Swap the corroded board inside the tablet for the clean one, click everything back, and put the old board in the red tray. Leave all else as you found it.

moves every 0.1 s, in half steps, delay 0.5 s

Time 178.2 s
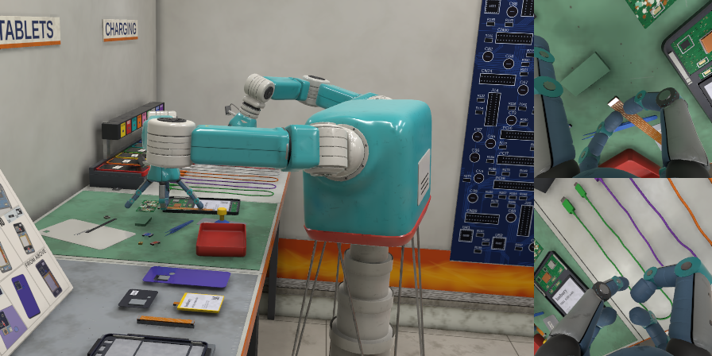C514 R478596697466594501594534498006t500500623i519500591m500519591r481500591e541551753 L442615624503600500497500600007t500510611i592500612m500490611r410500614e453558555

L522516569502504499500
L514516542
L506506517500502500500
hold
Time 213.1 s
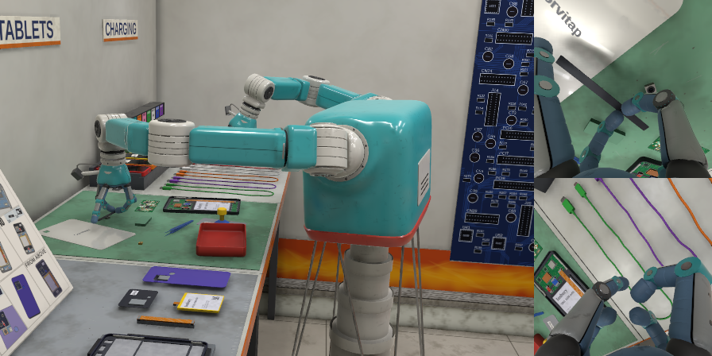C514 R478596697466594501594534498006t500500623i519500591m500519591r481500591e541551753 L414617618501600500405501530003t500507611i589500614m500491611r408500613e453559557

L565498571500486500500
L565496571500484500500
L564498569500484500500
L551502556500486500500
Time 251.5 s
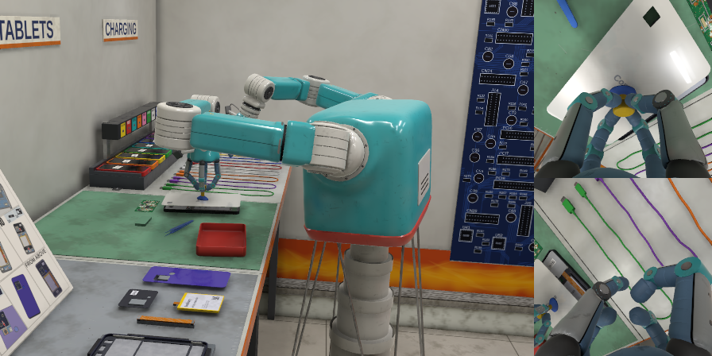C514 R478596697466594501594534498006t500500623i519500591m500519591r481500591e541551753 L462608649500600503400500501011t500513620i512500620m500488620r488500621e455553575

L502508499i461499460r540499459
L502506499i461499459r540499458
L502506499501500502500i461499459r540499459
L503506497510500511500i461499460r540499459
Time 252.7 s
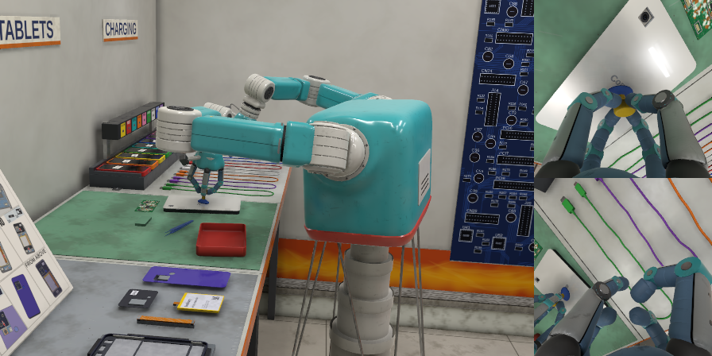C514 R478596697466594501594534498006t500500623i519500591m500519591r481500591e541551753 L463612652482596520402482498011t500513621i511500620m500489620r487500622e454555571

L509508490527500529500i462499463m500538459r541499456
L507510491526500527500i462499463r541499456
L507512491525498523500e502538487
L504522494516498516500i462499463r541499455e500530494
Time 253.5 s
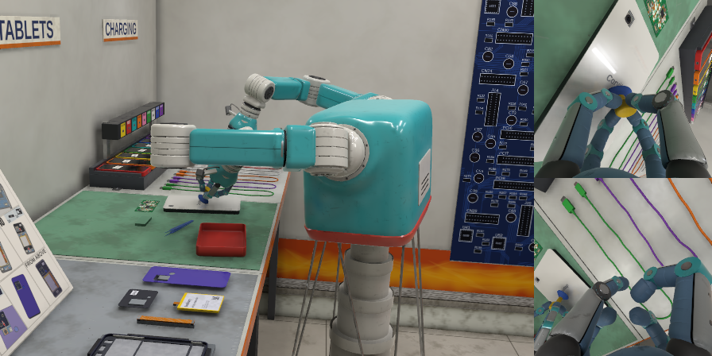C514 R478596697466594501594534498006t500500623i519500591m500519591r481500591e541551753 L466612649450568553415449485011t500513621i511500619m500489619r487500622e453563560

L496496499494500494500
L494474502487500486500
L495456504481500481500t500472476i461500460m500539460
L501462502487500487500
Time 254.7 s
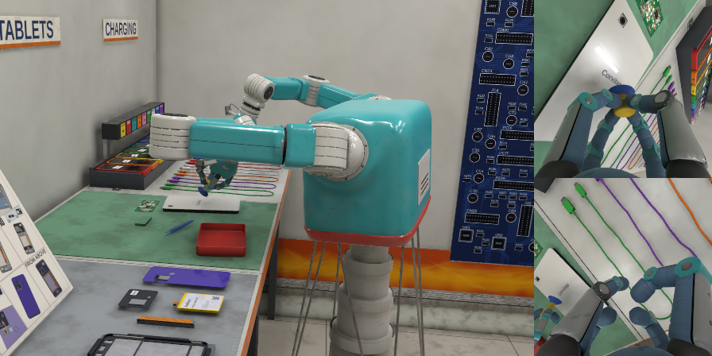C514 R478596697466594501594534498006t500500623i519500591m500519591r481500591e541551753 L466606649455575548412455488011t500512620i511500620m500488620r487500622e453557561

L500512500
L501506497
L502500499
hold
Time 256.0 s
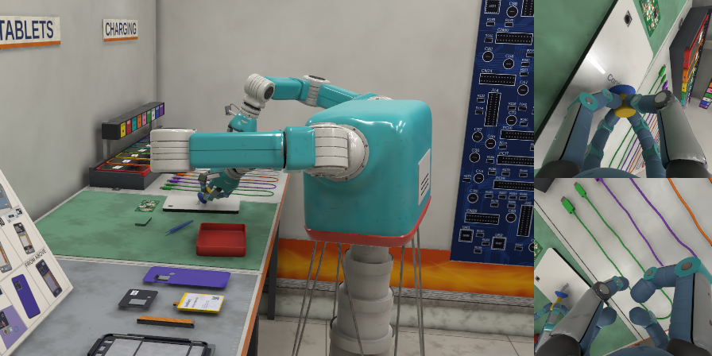C514 R478596697466594501594534498006t500500623i519500591m500519591r481500591e541551753 L466612649447564556417447483011t500512620i511500620m500488620r487500622e453565560

L497494499e499480503
L498474501
L500458500
L502466499
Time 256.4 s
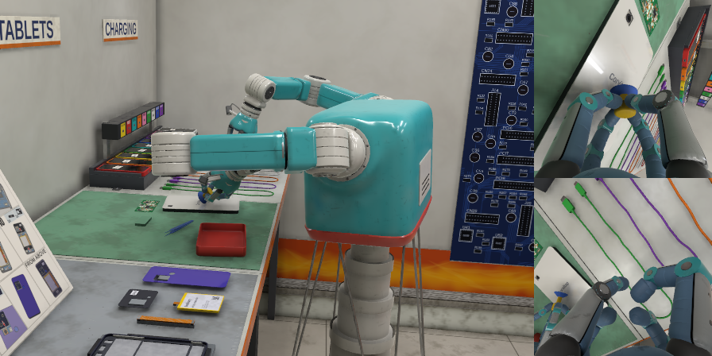C514 R478596696466594501594534498006t500500623i519500591m500519591r481500591e541551753 L466612649447563557418446482011t500512620i511500620m500488620r486500622e453566560

hold
hold
hold
L487498498490510495500
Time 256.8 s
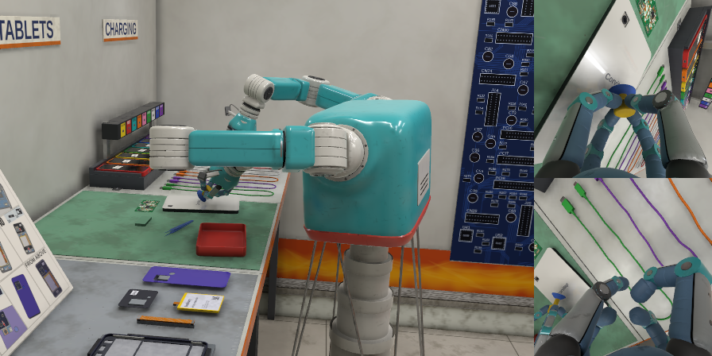C514 R478596697466594501594534498006t500500623i519500591m500519591r481500591e541551753 L466608649448565555416448483011t500512620i511500620m500488621r487500622e453561560

L470498500478520493500
L458496500476526491500
L453498499475526490500e504456473
L448498497477526489500e505458484
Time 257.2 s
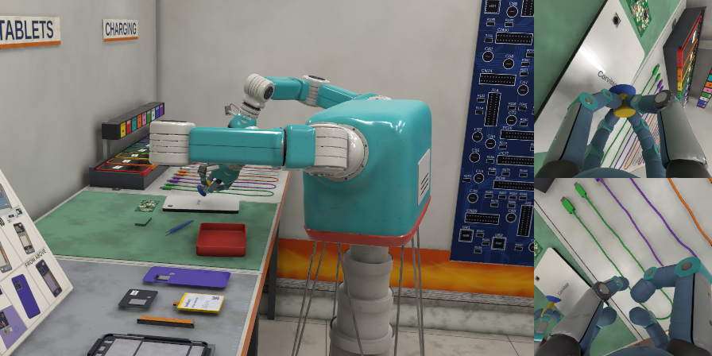C514 R478596697466594501594534498006t500500623i519500591m500519591r481500591e541551753 L466607649448566555416448483011t500512620i511500620m500488621r487500622e453560560

L449498499478526491500
L449498499476526491500
L449496499476526491500
L451498500478526491500
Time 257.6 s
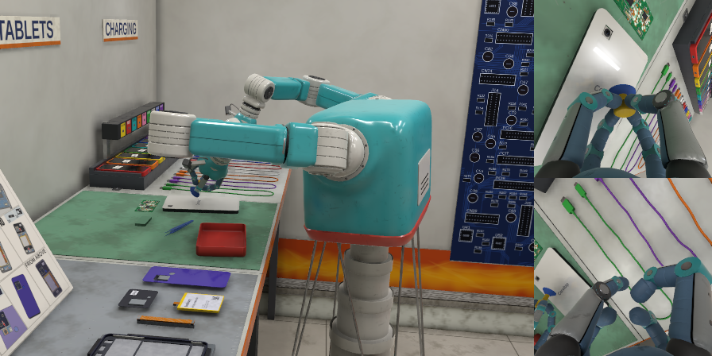C514 R478596697466594501594534498006t500500623i519500591m500519591r481500591e541551753 L457607649462578550412453507011t500512620i511500620m500488621r487500622e454552555

L451500500476524491500
L449500501476526491500
L449498501476526491500
L451498498476526491500
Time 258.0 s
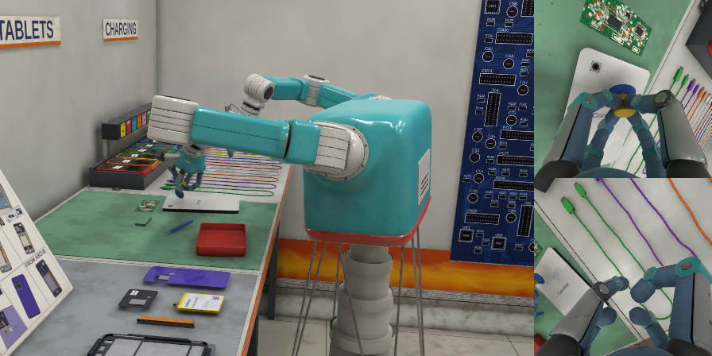C514 R478596697466594501594534498006t500500623i519500591m500519591r481500591e541551753 L446607649477588541413462532011t500512620i511500620m500488621r487500622e454547555

L453498499478526491500
L460498501478526491500
L473498501478524491500
L487498500486514496500
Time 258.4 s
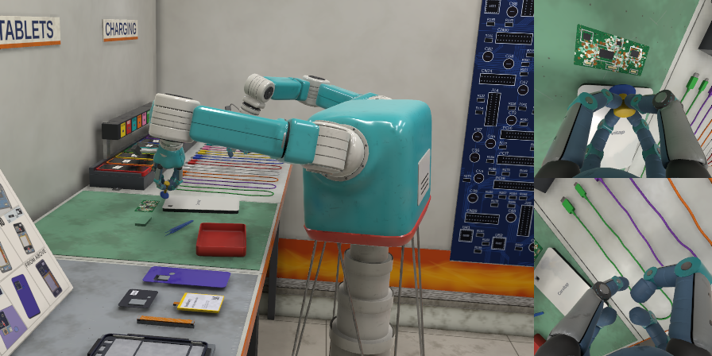C514 R478596697466594501594534498006t500500623i519500591m500519591r481500591e541551753 L434608649490596528419476553011t500512620i511500620m500488621r487500622e454548563

hold
hold
L499496498500500500500
hold
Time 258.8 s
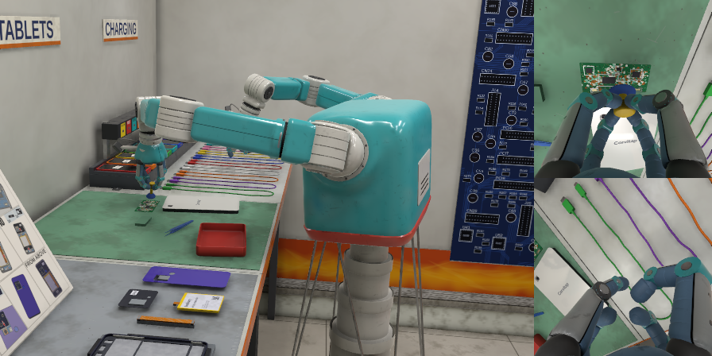C514 R478596697466594501594534498006t500500623i519500591m500519591r481500591e541551753 L426609649501599512430492571011t500512620i511500620m500488621r487500622e455550576

hold
L499514498496502501500
L495530498494504500500
L495530498494502500500
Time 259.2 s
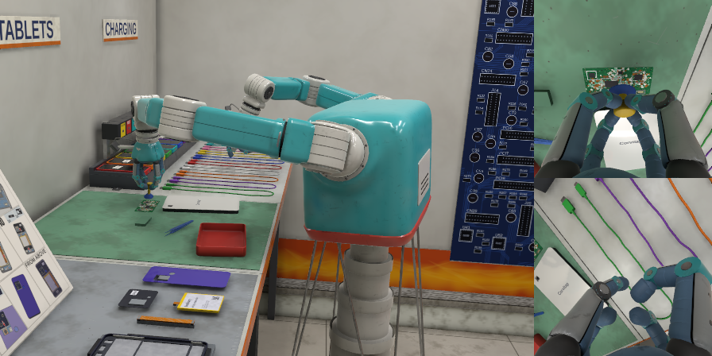C514 R478596697466594501594534498006t500500623i519500591m500519591r481500591e541551753 L425609649501600510431494572011t500512620i511500620m500488621r487500622e456550578

L499520498
L502514499i461500460m500539459
L502514499
L502502499
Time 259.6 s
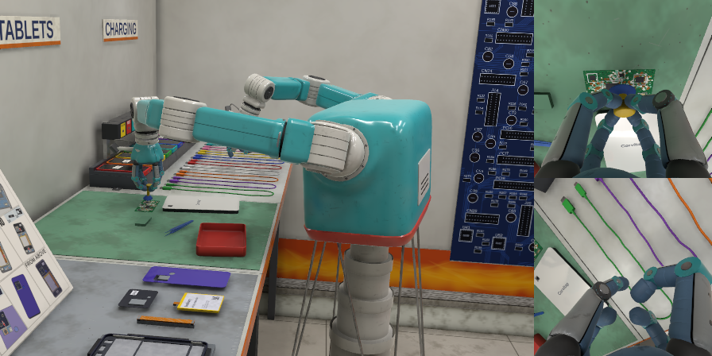C514 R478596697466594501594534498006t500500623i519500591m500519591r481500591e541551753 L425612649501600507433496574011t500512620i511500620m500488621r487500622e456552580

L502488499
L502474499
L502466499
L502476499
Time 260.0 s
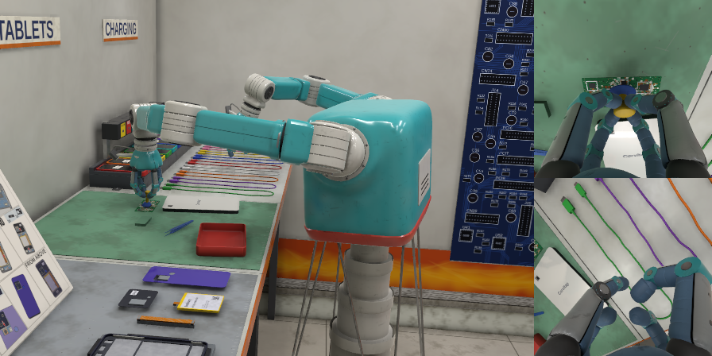C514 R478596697466594501594534498006t500500623i519500591m500519591r481500591e541551753 L424615649501600506432496574011t500512620i511500620m500488620r487500622e456554581

hold
hold
hold
B499500500
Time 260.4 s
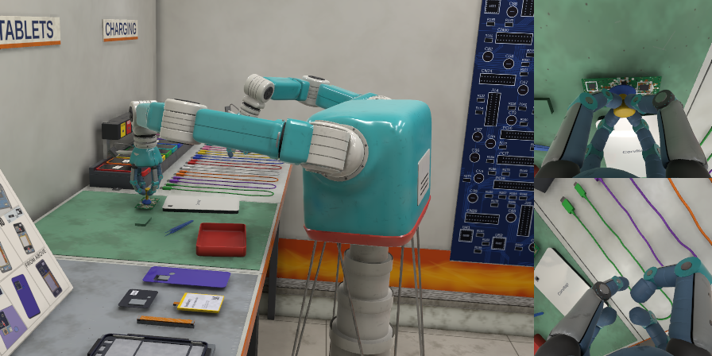C514 R478596697466594501594534498006t500500623i519500591m500519591r481500591e541551753 L424611649501600506432497574011t500512620i511500620m500488621r487500622e456552580

B490500500
B477500500
B467500500
B467500500
B477500500
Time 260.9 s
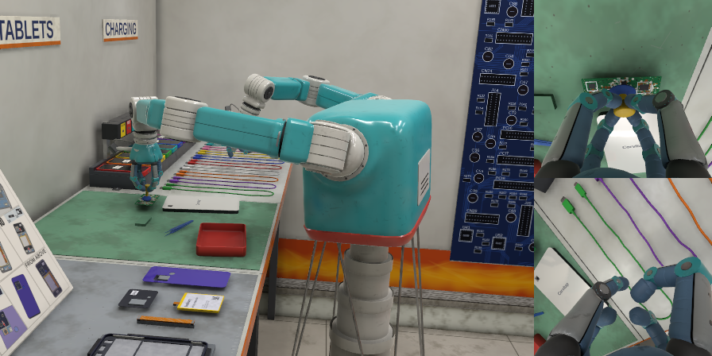C514 R478596697466594501594534498006t500500623i519500591m500519591r481500591e541551753 L424610649501600506432497574011t500512620i511500620m500488621r487500622e457551580

hold
hold
L500498500
Li461500458r541500457
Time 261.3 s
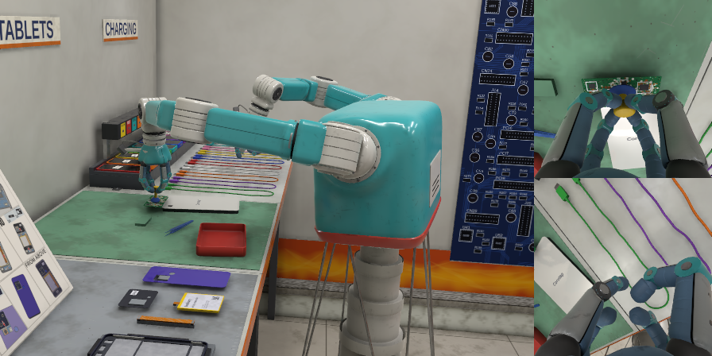C514 R488595692466594501594534498006t500500623i519500591m500519591r481500591e552551748 L435610644501600506433496574011t500512620i511500620m500488621r487500622e468551576

hold
hold
hold
hold
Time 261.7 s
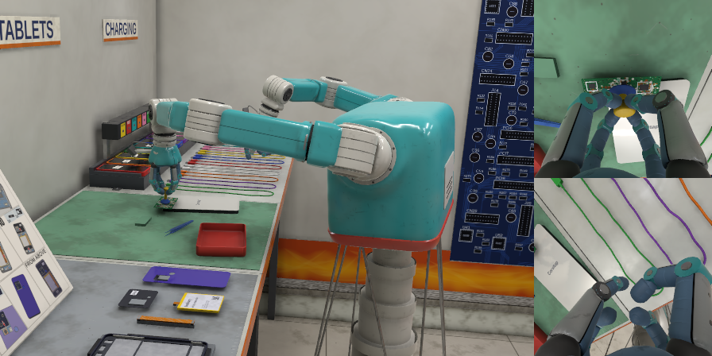C514 R491596691466594501594534498006t500500623i519500591m500519591r481500591e555551747 L437610643501600506432497574011t500512620i511500620m500488621r487500622e470551575

L516474480
L532454457501498502500
L547460433501496502500
L559480418
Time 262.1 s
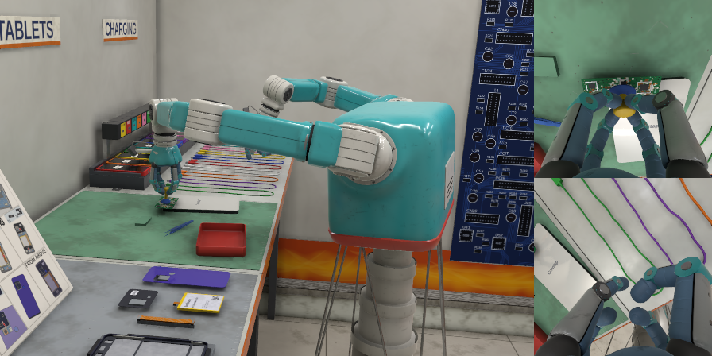C514 R491596691466594501594534498006t500500623i519500591m500519591r481500591e555551747 L438610643501600506433497574011t500512620i511500620m500488621r487500622e470551575

L561494413500498500500
L563498413500498500500
L565498412500498500500
L565496412500498500500
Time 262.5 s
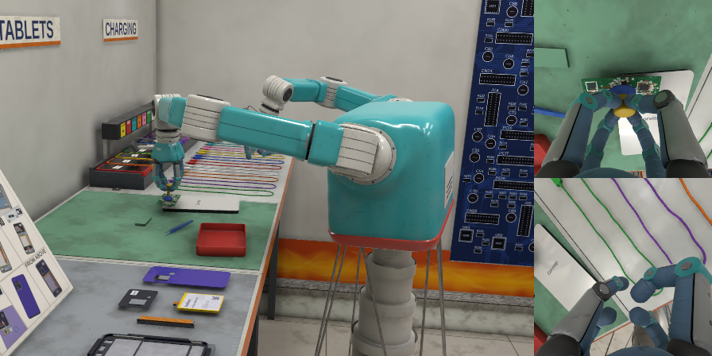C514 R491596691466594501594534498006t500500623i519500591m500519591r481500591e555551747 L442604637500600506432496573011t500512620i511500620m500488621r487500622e469546563

L563498413500498500500
L564498415498498501500
L564498415498498501500e541484416
L562498415500496500500e548484418
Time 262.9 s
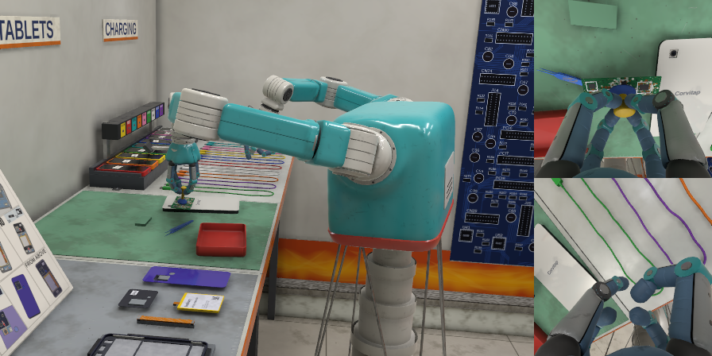C514 R491596691466594501594534498006t500500623i519500591m500519591r481500591e555551747 L455603618499600506430495572011t500512620i511500620m500488621r487500622e470542540

L556496423
L544496438500498500500
L526498466
hold
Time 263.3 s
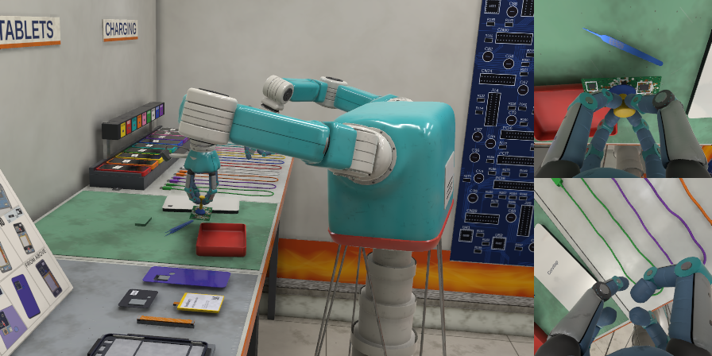C514 R491596691466594501594534498006t500500623i519500591m500519591r481500591e555551747 L469603598498600506429494570011t500512620i511500620m500488621r487500622e478539520

hold
L500498500
hold
L500506500
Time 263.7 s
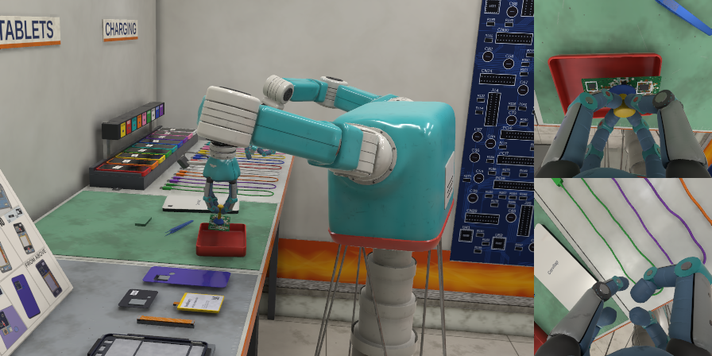C514 R492596691466594501594534498006t500500623i519500591m500519591r481500591e555551747 L479603583497600507428494569011t500512620i511500620m500488621r487500622e487538507

L499518503500502500500m501539459r541500458
L501530502
L500536500m501539459
L502532499m501539459
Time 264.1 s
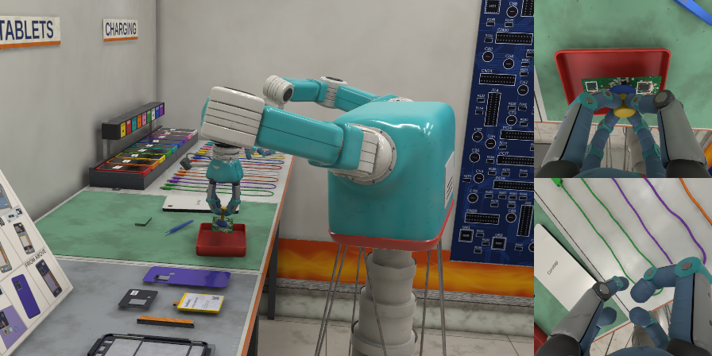C514 R492596691466594501594534498006t500500623i519500591m500519591r481500591e555551747 L479603583498600506428494569011t500512620i511500620m500488621r487500622e486538507

L500522500m501539459
L501510508m501539459
L501504515m501539459
L501504510m501539459
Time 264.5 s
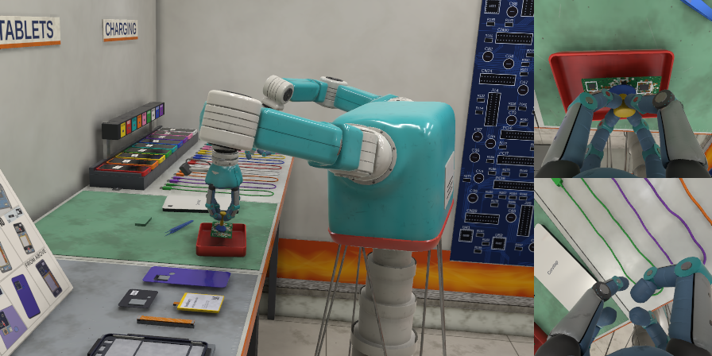C514 R491596691466594501594534498006t500500623i519500591m500519591r481500591e555551747 L479609583498600506428494569011t500512620i511500620m500488621r487500622e485541508

L501504504m501539459
L502506499m501539459
L502508499m501539459r540499459
Lm501539460
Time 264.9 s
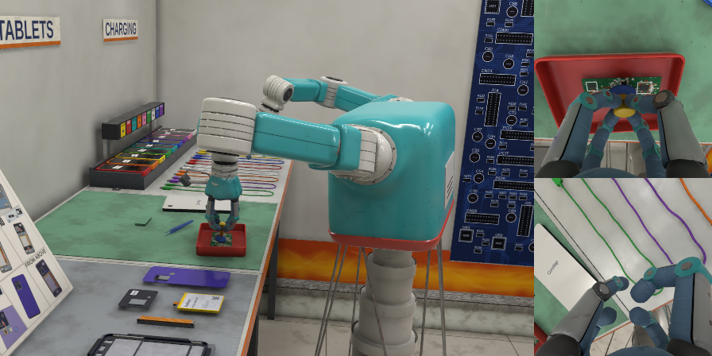C514 R492596691466594501594534498006t500500623i519500591m500519591r481500591e555551747 L479613584498600507428494569011t500512620i511500620m500488621r487500622e483542510

Lm501539460
Lm501539460
Lm501539460
L502506499496500499500t501472477m502539460r540499460
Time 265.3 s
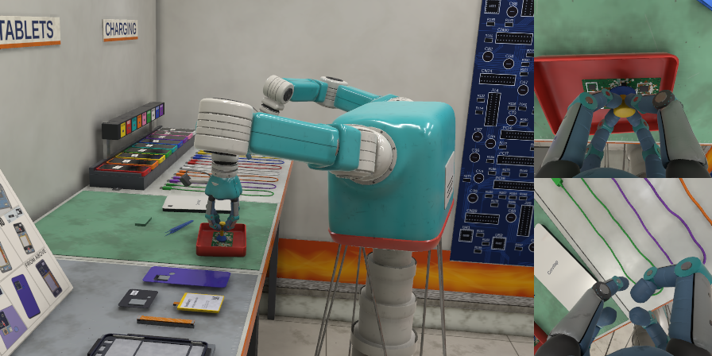C514 R492596691466594501594534498006t500500623i519500591m500519591r481500591e555551747 L479614585498600507428494569011t500512620i511500620m500488620r487500621e482543511

L503506501485500499500t501472477m502539460
L503506503472500499500t501472477i461500457m502539460
L502504506466500499500t501472477m502539460e463494570
L502504506466500499500t501472477m502539460r540500461
L504504505466500499500t501472477i460500456m502539460
L504504505464502500500t501472477i460500455m502539459
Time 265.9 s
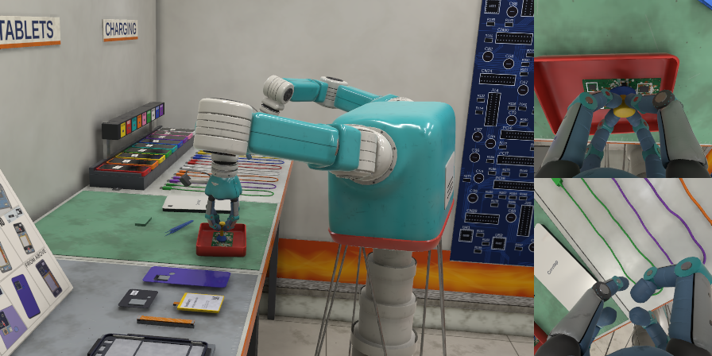C514 R492596691466594501594534498006t500500623i519500591m500519591r481500591e555551747 L479614585498600502428497569011t500512620i511500620m500488620r487500621e481543513

L502504506463502498500t501473477m502540458r539499462
L502506506463500498500m502540457
L502506506461500499500t501473478i460500454m502540457r539499463
L503508508461500499500t501474479m502540457r539499463
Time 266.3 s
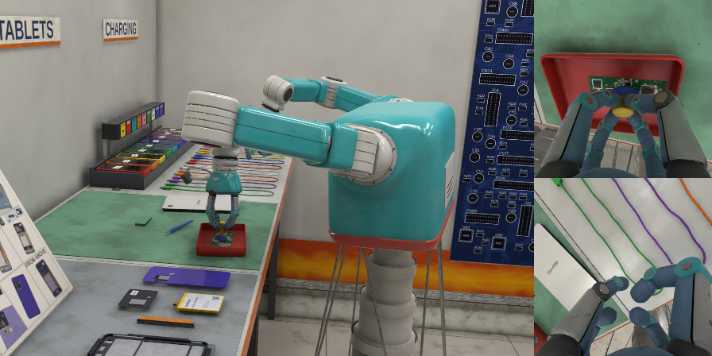C514 R492596691466594501594534498006t500500623i519500591m500519591r481500591e555551747 L479613586499598479428514568011t500512620i512500621m500488621r488500621e474542527

L503510508463500498500t501473479m502540457r539499463e493502583
L503510508466500499500t501474479i460499455m502540456e500490587
L501510508466502499500t500473478i461500460m500540458r540500458e504494585
L501504508470500498500e508488573
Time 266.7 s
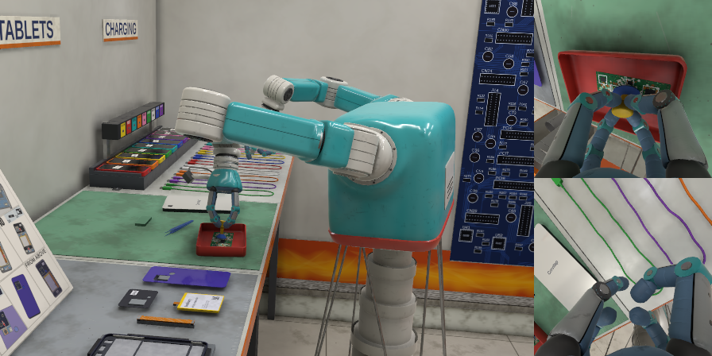C514 R492596691466594501594534498006t500500623i519500591m500519591r481500591e555551747 L479613588499589455428531563011t500512619i511500621m500487621r487500621e470542543

L501480502496500499500e515456525
L501458497520500502500e515440471
L503462497520500502500e510462467
Le504488486
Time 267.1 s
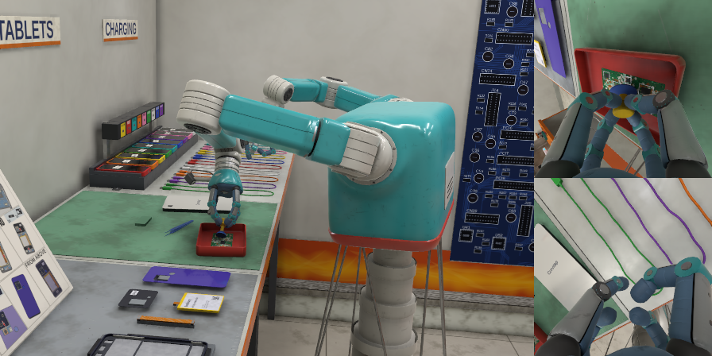C514 R492596691466594501594534498006t500500623i519500591m500519591r481500591e555551747 L479613590499574433429546553011t500512619i511500620m500487621r487500621e469541561

hold
hold
hold
hold
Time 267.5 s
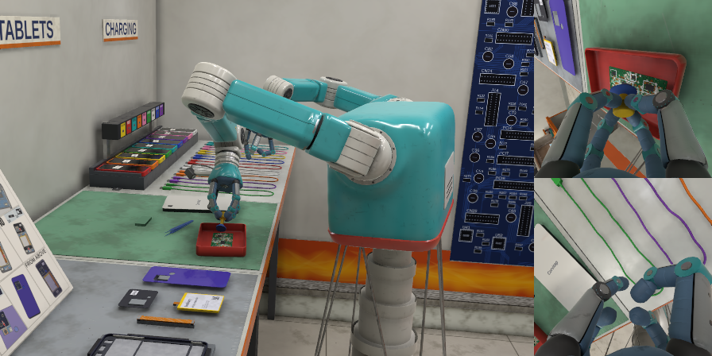C514 R492596691466594501594534498006t500500623i519500591m500519591r481500591e555551747 L479608590498577436429544555011t500512619i511500620m500488621r487500621e472532560

L502474499
L502456499502498499500
L507468508510490503500
L512492517517482507500
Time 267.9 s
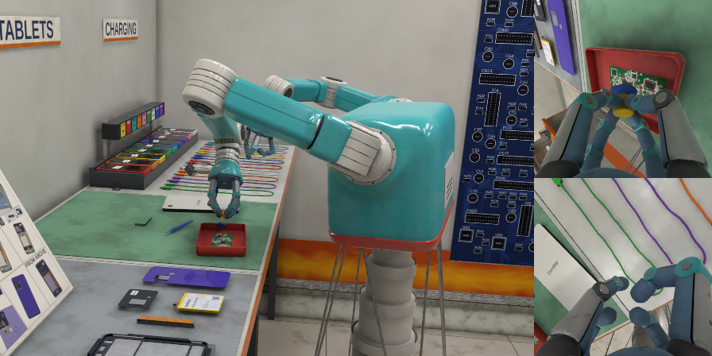C514 R492596691466594501594534498006t500500623i519500591m500519591r481500591e555551747 L479607590499577437429544555011t500512619i511500620m500488621r487500621e472531560

L515506525520478508500
L519508530522476507500
L522504533522476507500
L522502533522476507500
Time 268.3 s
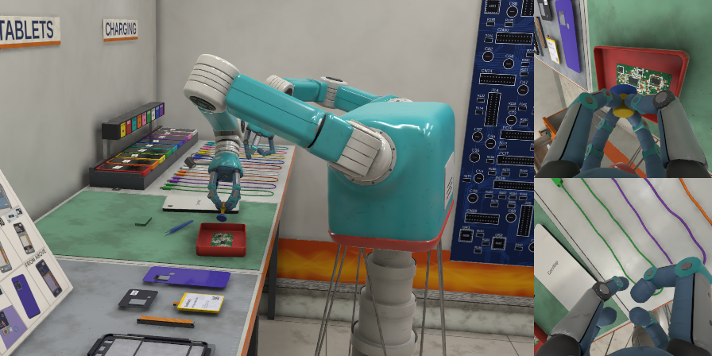C514 R492596691466594501594534498006t500500623i519500591m500519591r481500591e555551747 L479602591500579439427541554011t500512619i511500620m500488621r487500621e473528558

L520500533522476507500
L520498533522478507500m500540459r541500457
L522496533522478509500
L522498533522476509500
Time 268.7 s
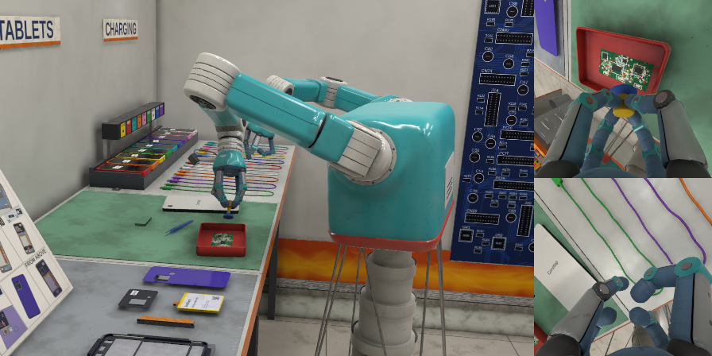C514 R491596691466594501594534498006t500500623i519500591m500519591r481500591e555551747 L483604598505588453416529545011t500512619i511500620m500488621r487500621e473528556

L522502533522476507500
L521508531522478507500e502494499
L518514528522478507500e502494499
L517518524522476507500
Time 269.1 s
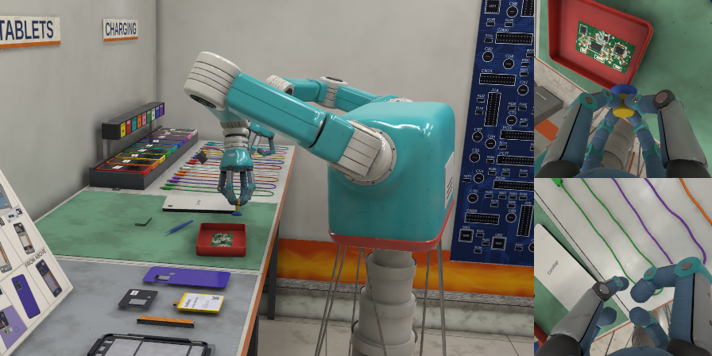C514 R491596691466594501594534498006t500500623i519500591m500519591r481500591e555551747 L488604605506595469407517534011t500512619i511500620m500488621r487500621e474527554

L512520515522476509500
L506516506520478508500
L503508501512486504500
hold
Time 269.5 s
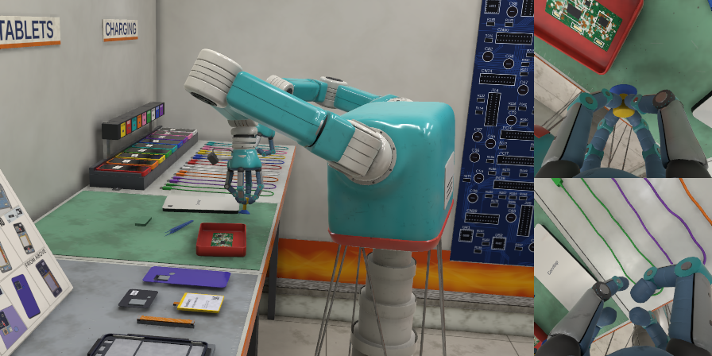C514 R491596691466594501594534498006t500500623i519500591m500519591r481500591e555551747 L492607613505599486402507519011t500512619i511500620m500488621r487500621e474526554

L502498499
hold
hold
hold
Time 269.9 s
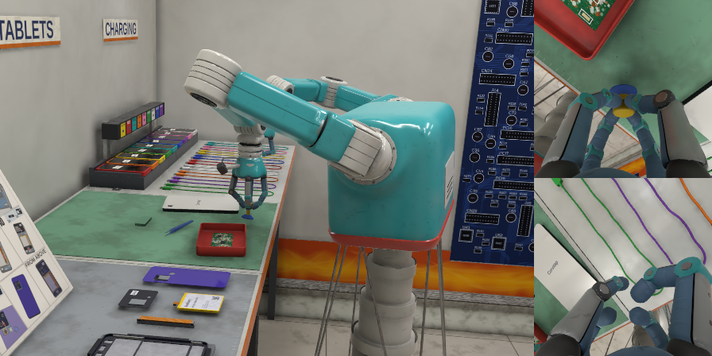C514 R492596691466594501594534498006t500500623i519500591m500519591r481500591e555551747 L493610615501600500400501504011t500512619i511500620m500488621r487500621e474526552

L500510500
L500520500
L502520499
L502512499
hold
Lt500478484i467501473m500533472r535501470
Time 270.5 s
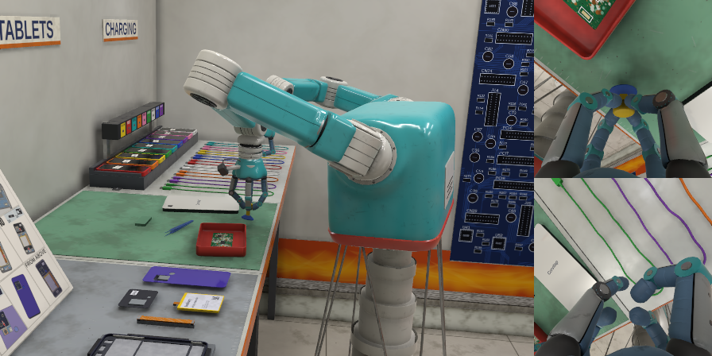C514 R491596691466594501594534498006t500500623i519500591m500519591r481500591e555551747 L493611615501600500400501504011t500512619i511500620m500488621r487500621e474527552

L502496499t500492495i487500493m500514493r515500492
Lt500501500i500500501m500499500r499500500
L502496499t500502500i501500500m500498500r498500500
Lt500502499i502500499m500498499r498500499
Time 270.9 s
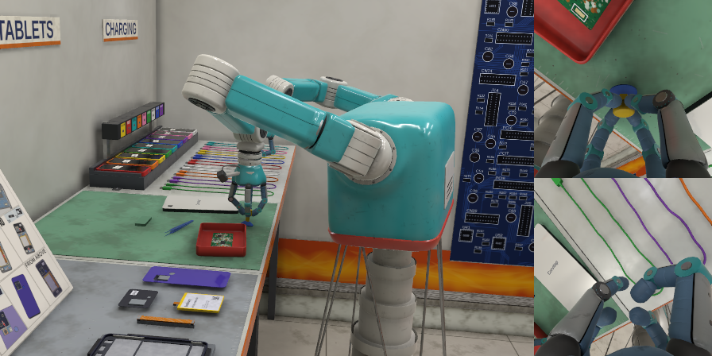C514 R491596691466594501594534498006t500500623i519500591m500519591r481500591e555551747 L493615615501600500400501504011t500512619i511500620m500488621r487500621e473529553

Lt500503499i503500499m500497499r498500499
L502494499t500509501i510500500m500491500r491500499
L502472499t500512503i513500501m500489501r490500500
L498448505i510500502m500492501
L476440529t500503502i505500502m500496501r496500501
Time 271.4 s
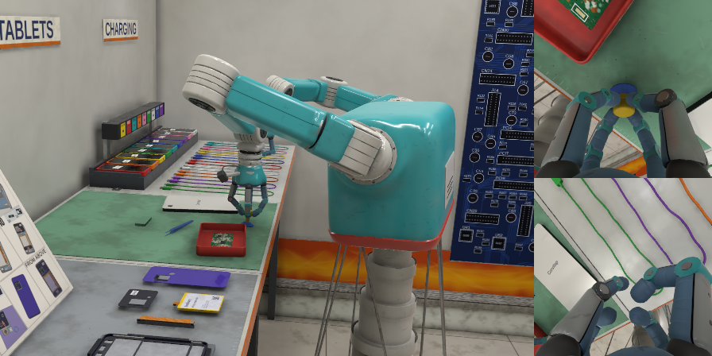C514 R492596691466594501594534498006t500500623i519500591m500519591r481500591e555551747 L493615615501600500400501504018t500515620i514500622m500484622r484500623e473528553

L458446549
L468466536
hold
L502496499
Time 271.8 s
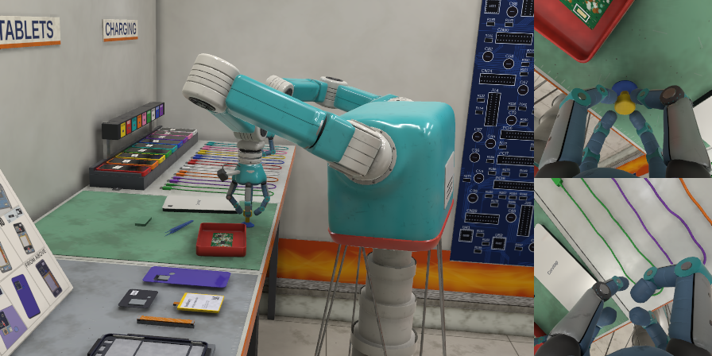C514 R491596691466594501594534498006t500500623i519500591m500519591r481500591e555551747 L493611615501600500400501504035t500525622i523500621m500476622r476500622e474526551

hold
L504496499
L514480491
L526460483
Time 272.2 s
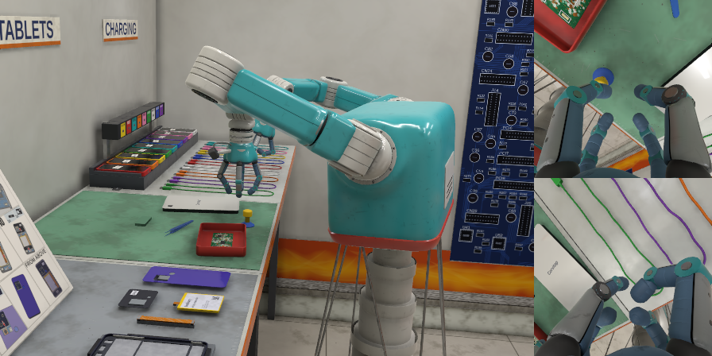C514 R491596691466594501594534498006t500500623i519500591m500519591r481500591e555551747 L487602623501600500400501504038t500526623i526500623m500474623r474500623e475524555

L538444476
L543438472
L536446475e522466473
L527460480
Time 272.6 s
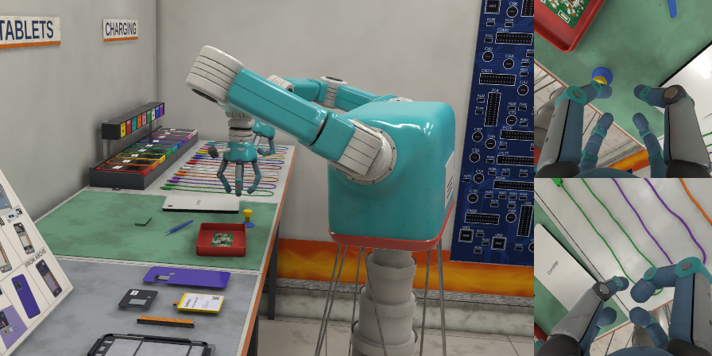C514 R491596691466594501594534498006t500500623i519500591m500519591r481500591e555551747 L488601623501600500400501504038t500526623i526500623m500474623r474500623e475523554

L516478490
hold
hold
hold
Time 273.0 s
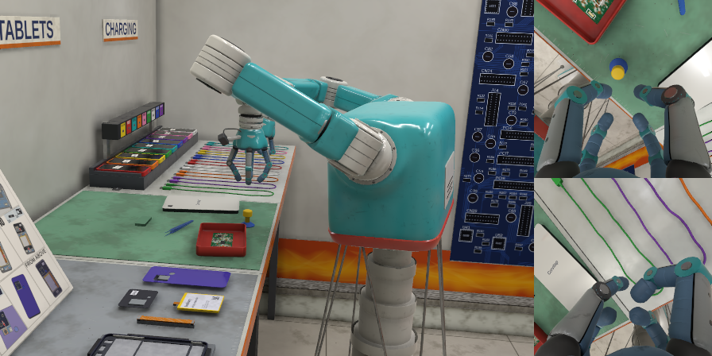C514 R492596691466594501594534498006t500500623i519500591m500519591r481500591e555551747 L495590617501600500400501504038t500526623i526500623m500474623r474500623e480516548

hold
hold
hold
hold
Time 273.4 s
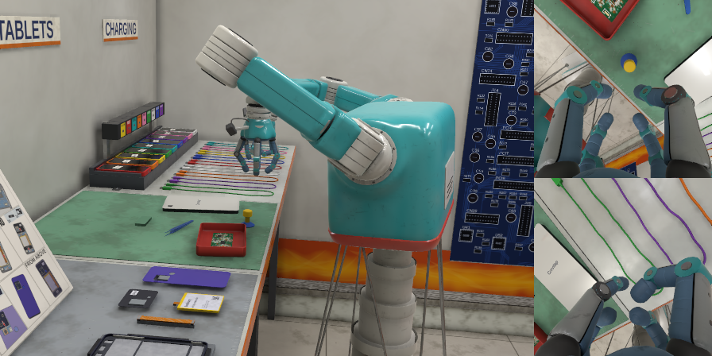C514 R491596691466594501594534498006t500500623i519500591m500519591r481500591e555551747 L498586616501600500400501504038t500526623i526500623m500474623r474500623e481515546

hold
hold
hold
hold
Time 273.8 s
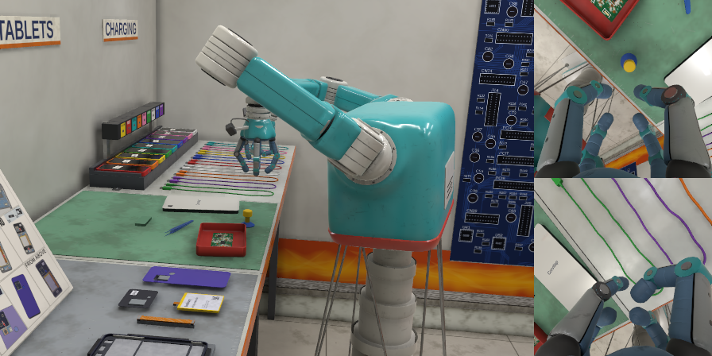C514 R491596691466594501594534498006t500500623i519500591m500519591r481500591e555551747 L498586616501600500400501504038t500526623i526500623m500474623r474500623e481515547

hold
hold
hold
hold
